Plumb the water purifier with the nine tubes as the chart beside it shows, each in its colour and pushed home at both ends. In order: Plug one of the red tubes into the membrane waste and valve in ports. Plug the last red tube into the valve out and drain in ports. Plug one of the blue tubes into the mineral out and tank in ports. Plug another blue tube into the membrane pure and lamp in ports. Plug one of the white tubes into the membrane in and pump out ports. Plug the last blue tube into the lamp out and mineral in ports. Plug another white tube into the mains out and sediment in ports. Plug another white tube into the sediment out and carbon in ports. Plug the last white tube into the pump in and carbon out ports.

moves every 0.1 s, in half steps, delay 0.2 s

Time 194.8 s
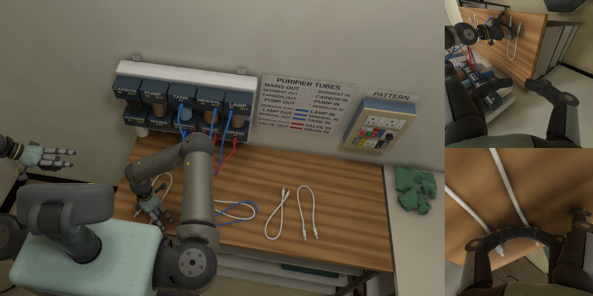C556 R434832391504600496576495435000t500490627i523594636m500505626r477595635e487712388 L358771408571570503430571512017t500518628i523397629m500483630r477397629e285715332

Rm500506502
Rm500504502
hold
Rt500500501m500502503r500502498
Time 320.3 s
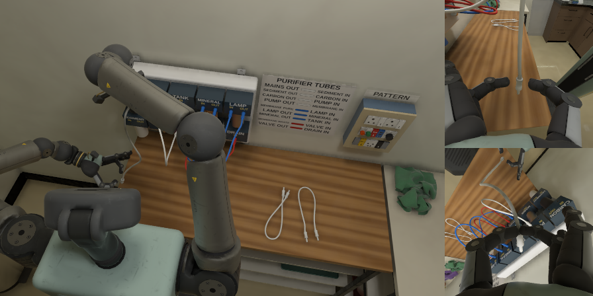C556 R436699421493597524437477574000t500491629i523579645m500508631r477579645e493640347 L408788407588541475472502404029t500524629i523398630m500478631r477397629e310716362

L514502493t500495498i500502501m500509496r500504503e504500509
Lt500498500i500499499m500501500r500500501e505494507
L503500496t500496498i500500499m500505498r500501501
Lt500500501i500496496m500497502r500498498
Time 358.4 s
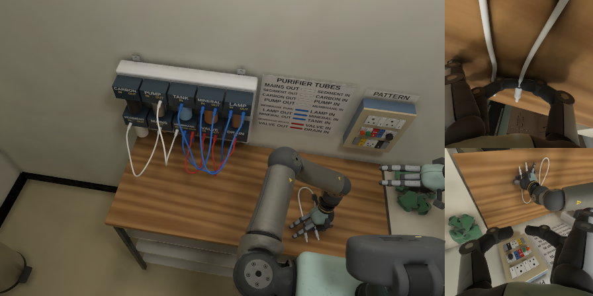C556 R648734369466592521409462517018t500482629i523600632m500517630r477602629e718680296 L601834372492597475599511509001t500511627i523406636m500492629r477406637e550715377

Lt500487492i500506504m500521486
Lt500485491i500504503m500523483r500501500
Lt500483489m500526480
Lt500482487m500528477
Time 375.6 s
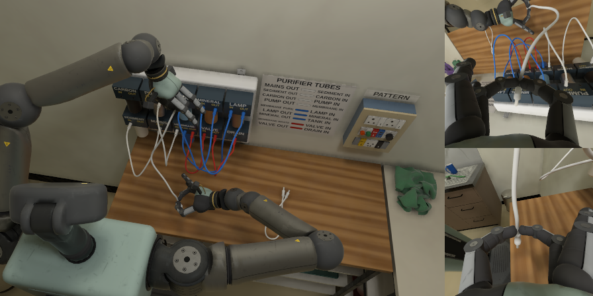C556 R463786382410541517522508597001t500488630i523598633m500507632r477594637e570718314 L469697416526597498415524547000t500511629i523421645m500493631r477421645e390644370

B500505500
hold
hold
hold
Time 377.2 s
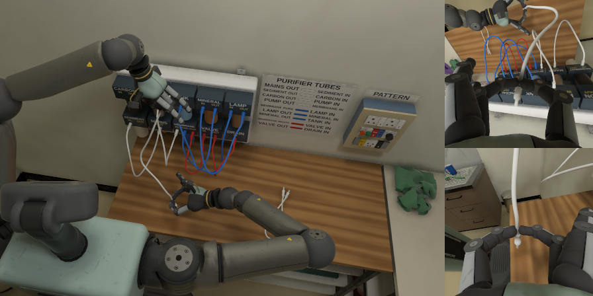C556 R459786382410541517522508597001t500488630i523598633m500507632r477594637e564718315 L458700419527596498414525545000t500511629i523421645m500493631r477421645e377644375

L464512505500498498500
L462514504498498498500
L462514506498496498500
L462514506
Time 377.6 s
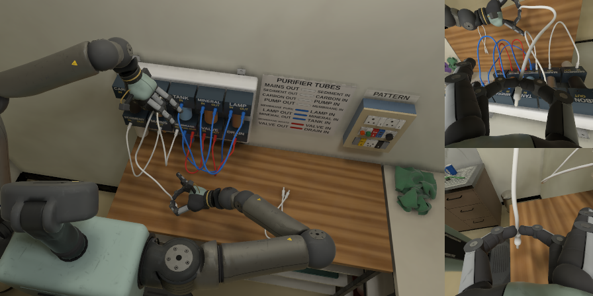C556 R459786382410541517522508597001t500488630i523598633m500507632r477594637e564718315 L451704420529596498414527543000t500511629i523421645m500493631r477421645e367646379

L464514505500498498500
L464514505499498496500
R494496499 L462514506499496496500
R475480501505496495500 L462514506
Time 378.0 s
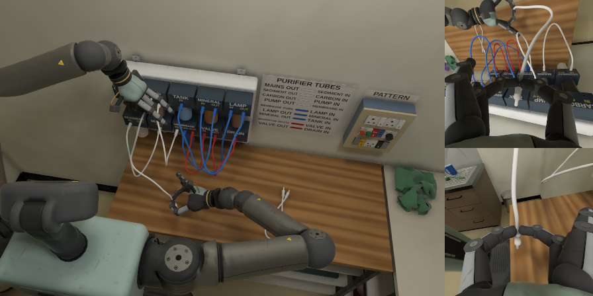C556 R459786382410541517522508597001t500488630i523598633m500507632r477594637e564718315 L444707422530595498413528541000t500511629i523421645m500493631r477421645e358649381

R454458503510490492500 L464514507500498498500
R436440503513484488500 L464514505500498498500
R423430504515482485500 L462514506498496498500
R419426507518480483500 L462514506498496498500e467510499
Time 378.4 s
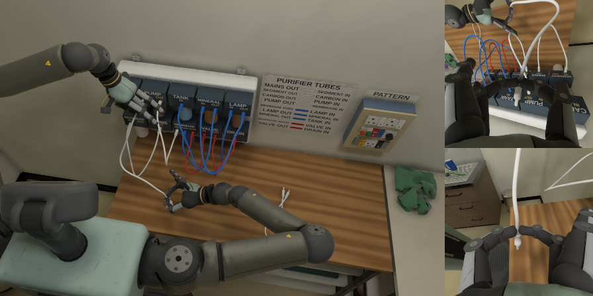C556 R453780383411544514517502599001t500488630i523598633m500507632r477594637e564717318 L436711424533595498413531539000t500511629i523421645m500493631r477421645e349652383

R422430512518478483500e466452593 L462514506
R432444521518476481500 L464514505500498498500
R443458529520476482500 L464516505498496498500
R454468535520476482500 L464514507498496498500
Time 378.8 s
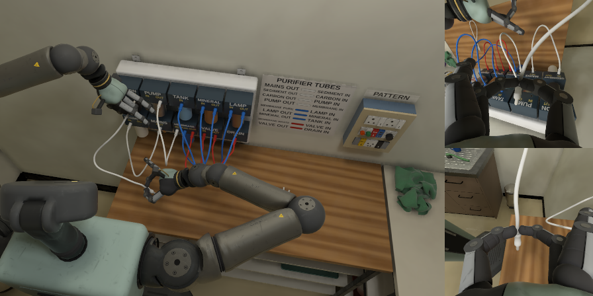C556 R436765385416554507500488599001t500488630i523598633m500507632r477594637e559709335 L428714426534594499413532537000t500511629i523421645m500493631r477421645e341654383

R463474539522476482500 L464514507500498498500t500492495m500514491
R469482541523476480500 L464514505500498498500t500494497i500497499m500510494r500497499
R471486541521476480500 L464514505500496498500t500496498i500493497m500507496r500493497
R471488541521476480500e438452554 L466512505498496498500i500490495r500490495
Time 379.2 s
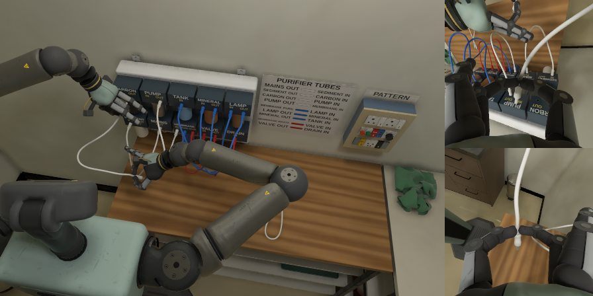C556 R427760394424565501479474594001t500488630i523598633m500507632r477594637e548699352 L421718428536593499413534535000t500511629i523421645m500493632r477421645e334657383

R475492542521476480500e439452547 L466514505498498498500i500491495r500491495
R478496538521476480500e440458541 L466514505500498498500i500493495r500493495
R480500539522476482500e437462536 L466514505500496498500
R482506537523476480500 L466514505500496498500i500497497r500497497
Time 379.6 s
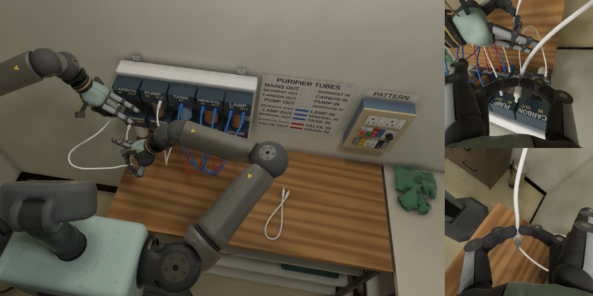C556 R422758403435576499458465584001t500488630i523598633m500507632r477594637e535689364 L413721429537593499412536533001t500511630i523411640m500492632r477411640e327661383

R485512534521478480500 L466514505498498498500
R488516530521478480500 L466514505498498498500
R490520529522476482500 L466514505500496498500
R492524529522476482500 L468514506500496498500e477510493
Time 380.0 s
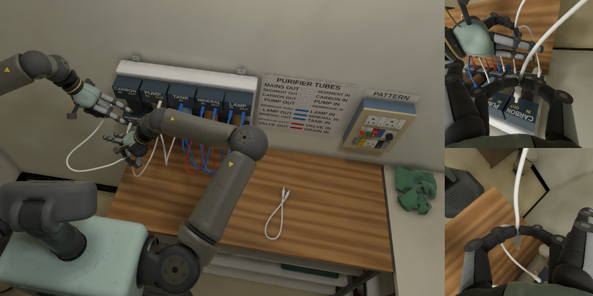C556 R418760412447585501438461568001t500488630i523598633m500507632r477594637e521681371 L405725431539592499412538530001t500511630i523408637m500492632r477408637e320664381

R494530527521476480500 L468514506e479510492
R497532526523476480500 L468514506500498498500e481514494
R499534526523476480500 L466514505498496498500e480516496
R498534528521478480500 L468512506498496498500e480514496
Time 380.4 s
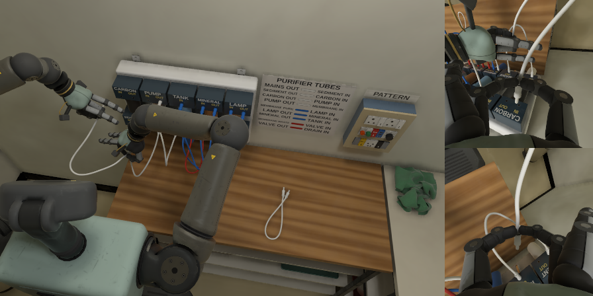C556 R416766419459591506421462548001t500488630i523598633m500507632r477594637e509676375 L398729433541591500412539528001t500511630i523407636m500492632r477407636e314667379

R498534528520476482500 L468514506e483514494
R498534536522476482500 L468514506500498498500e483516494
R502534547523478480500 L470512506500496498500e483516494
R506532567518480483500 L468514506498496498500e485514495
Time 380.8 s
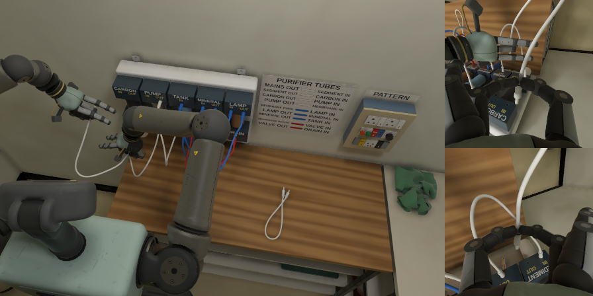C556 R416774426471595514409468527001t500488630i523598633m500507632r477594637e497674378 L390732435542591501413541526001t500511630i523407636m500492632r477407636e309671378

R509528582515484487500i500501499 L469514504
R512516572509492494500 L477510503
R510506549e476516509 L487506501500498500500
R509500526e485508505 L496502499
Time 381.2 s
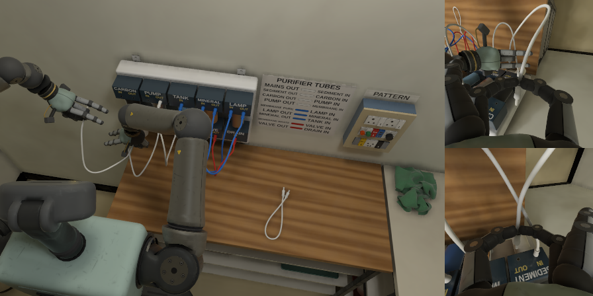C556 R417781442480595522403477511001t500488630i523598633m500507632r477594637e485677382 L383735437544590501413543524001t500511630i523407636m500492632r477407636e305674375

Rr500505496 L499498496
Ri500501499 Lt500495497i500500501m500509495r500501501
Rr500504497
R502498498 Lt500494496i500503502m500510493r500502502
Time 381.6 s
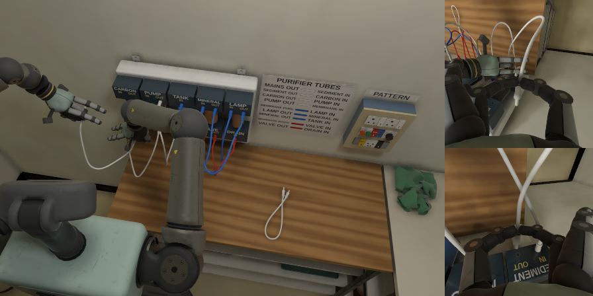C556 R418782447480595523403477510001t500488630i523597634m500507632r477595636e483679383 L381736437544590501413543523001t500511630i523407636m500492632r477407636e304675375

Li500504503m500511493r500503502
Lt500493496i500504503m500512493r500504503
Lt500493495i500504502m500512492r500504503
R503498496 L505498497
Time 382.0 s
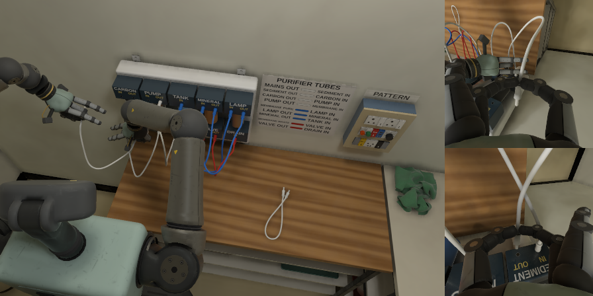C556 R418782448480595523403477510001t500488630i523595636m500507632r477598633e483679383 L381736437544590501413543523000t500511630i523410638m500493632r477410638e304675375

R505498495 L507496495t500492495i500503501m500514491r500504502
Lt500491494i500503502
Li500504502m500515490r500503502
Lt500490494i500504502m500516489r500504502
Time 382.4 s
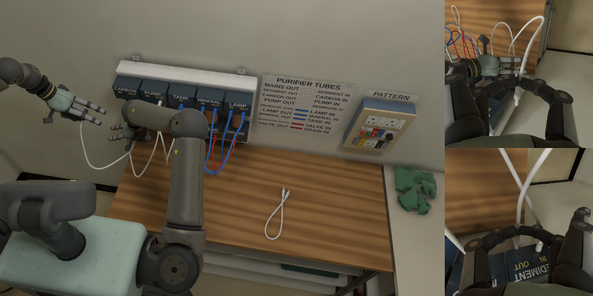C556 R419782447480595523403477510001t500488630i523595636m500507632r477598633e483679383 L382736437544590501413543523000t500511629i523414641m500493632r477414641e304675375

Lt500490493i500504502r500504502
R502498500500496498500 L502498498i500503502m500517488
R505498507501490496500 Li500503502r500503502
R503498513503488496500
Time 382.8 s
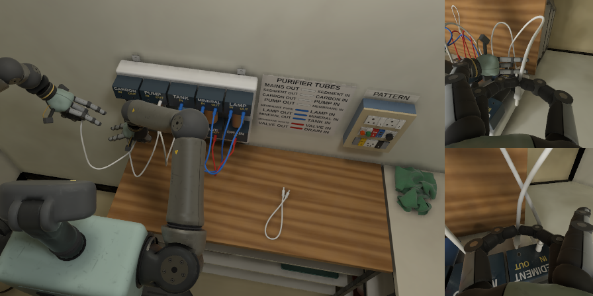C556 R419781447480595523403477510001t500488630i523595636m500507632r477598633e483679383 L382736437544590501413543523000t500511629i523418643m500493632r477418643e304675375

R502498509502492498500
R504500501 Li500502501
hold
hold
